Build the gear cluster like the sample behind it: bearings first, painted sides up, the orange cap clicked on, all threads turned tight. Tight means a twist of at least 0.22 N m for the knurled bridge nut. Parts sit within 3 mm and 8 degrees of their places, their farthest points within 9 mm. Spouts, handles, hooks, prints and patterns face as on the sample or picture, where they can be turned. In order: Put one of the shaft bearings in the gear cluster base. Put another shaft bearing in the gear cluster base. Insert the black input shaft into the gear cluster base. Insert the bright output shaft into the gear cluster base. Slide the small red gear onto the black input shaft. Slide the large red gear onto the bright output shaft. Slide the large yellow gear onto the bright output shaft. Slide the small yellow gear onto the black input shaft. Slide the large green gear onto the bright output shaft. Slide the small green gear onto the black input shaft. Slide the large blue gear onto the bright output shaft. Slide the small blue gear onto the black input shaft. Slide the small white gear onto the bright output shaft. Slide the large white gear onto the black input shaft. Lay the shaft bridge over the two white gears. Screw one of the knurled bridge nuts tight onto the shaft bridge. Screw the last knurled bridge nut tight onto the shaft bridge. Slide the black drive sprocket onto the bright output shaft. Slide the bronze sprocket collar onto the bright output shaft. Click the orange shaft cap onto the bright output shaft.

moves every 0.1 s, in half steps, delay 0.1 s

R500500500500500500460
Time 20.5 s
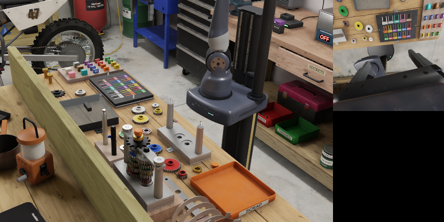C529 R475648720500600499434500575110e558601711

R506510492500496500460
R512524477500490500460
R522542460500480500460
R530558443500474500466
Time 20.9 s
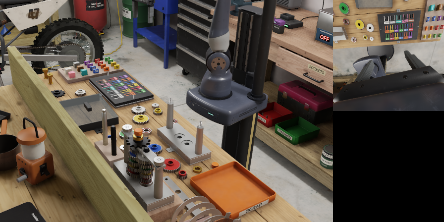C529 R478654715500600499428500569080e562600711

R536568435500470500500
R536570433500468500500
R536570433500468500500
R536572433498468499500
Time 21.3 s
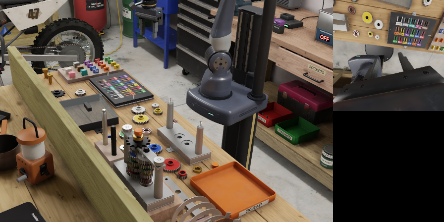C529 R486669700500600500414500550055e569601711

R536570435498468499500
R536572433500468500500
R537572431500468500500
R536570433498468499500
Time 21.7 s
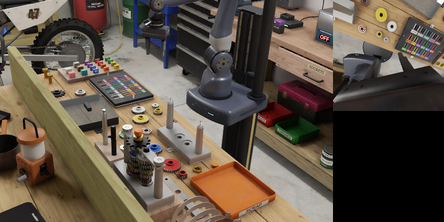C529 R495687684500600500403500525055e569601713

R536572433498468499500
R534570434498468499500
R535572432498468499500
R535572432500468500500
